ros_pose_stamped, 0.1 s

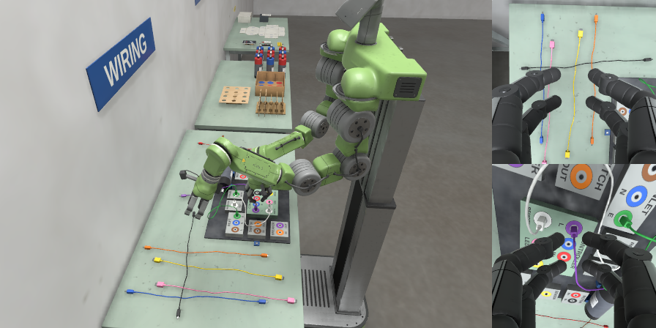R 368 42 929, 6 -19 -98, 95 32 0, 19, tips 18 -17 146, 18 17 146, -18 17 147, -18 -17 147. L 567 336 1123, 41 0 -91, 0 -100 0, 29, tips 18 23 147, 18 -23 147, -18 -23 147, -18 23 147. Base. Camera 325 1163 1925, 7 -80 -59, -100 -8 0
right_pose: {position: {x: 0.3678, y: 0.0423, z: 0.9289}, orientation: {x: 0.582, y: 0.807, z: -0.058, w: 0.081}}
right_gripper: {position: 0.0186}
right_thumb: {thumb_x: 0.0184, thumb_y: -0.0175, thumb_z: 0.1463}
right_index: {index_x: 0.0184, index_y: 0.0171, index_z: 0.1464}
right_middle: {middle_x: -0.0184, middle_y: 0.0170, middle_z: 0.1466}
right_ring: {ring_x: -0.0184, ring_y: -0.0173, ring_z: 0.1467}
left_pose: {position: {x: 0.5666, y: 0.3364, z: 1.1226}, orientation: {x: -0.978, y: 0.001, z: -0.209, w: 0.002}}
left_gripper: {position: 0.0295}
left_thumb: {thumb_x: 0.0184, thumb_y: 0.0228, thumb_z: 0.1468}
left_index: {index_x: 0.0184, index_y: -0.0227, index_z: 0.1468}
left_middle: {middle_x: -0.0184, middle_y: -0.0227, middle_z: 0.1466}
left_ring: {ring_x: -0.0184, ring_y: 0.0228, ring_z: 0.1468}
base: {forward: 0.0000, left: 0.0000, turn_left: 0.000}

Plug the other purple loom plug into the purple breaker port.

right_pose: {position: {x: 0.3697, y: 0.0423, z: 0.9397}, orientation: {x: 0.620, y: 0.784, z: -0.012, w: 0.017}}
right_gripper: {position: 0.0203}
right_thumb: {thumb_x: 0.0184, thumb_y: -0.0179, thumb_z: 0.1462}
right_index: {index_x: 0.0184, index_y: 0.0181, index_z: 0.1464}
right_middle: {middle_x: -0.0184, middle_y: 0.0179, middle_z: 0.1466}
right_ring: {ring_x: -0.0184, ring_y: -0.0181, ring_z: 0.1467}
left_pose: {position: {x: 0.5668, y: 0.3361, z: 1.1225}, orientation: {x: -0.978, y: 0.001, z: -0.209, w: 0.002}}
left_thumb: {thumb_x: 0.0184, thumb_y: 0.0225, thumb_z: 0.1468}
left_index: {index_x: 0.0184, index_y: -0.0225, index_z: 0.1467}
left_middle: {middle_x: -0.0184, middle_y: -0.0228, middle_z: 0.1466}
left_ring: {ring_x: -0.0184, ring_y: 0.0227, ring_z: 0.1468}
base: {forward: 0.0000, left: -0.0001, turn_left: 0.000}
